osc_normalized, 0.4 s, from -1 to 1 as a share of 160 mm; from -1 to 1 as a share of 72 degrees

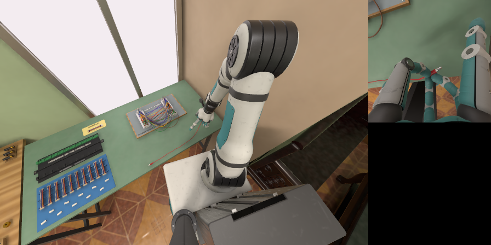R 416 -92 83, 11 8 -99, -79 -60 -13, 4, tips 0 -9 132, 106 -34 136, 7 9 133, -6 8 132, -100 -32 139. Base. Camera 6 166 832, 50 -15 -85, -29 -96 0

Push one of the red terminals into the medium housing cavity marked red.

[0.272, 0.412, 0.043, 0.069, -0.039, 0.462, 1.00, 0.000, 0.013, -0.010, -0.036, 0.010, 0.022, -0.004, -0.006, -0.006, 0.006, -0.006, -0.006, 0.036, 0.016, 0.023, 0.000, 0.000, 0.000]
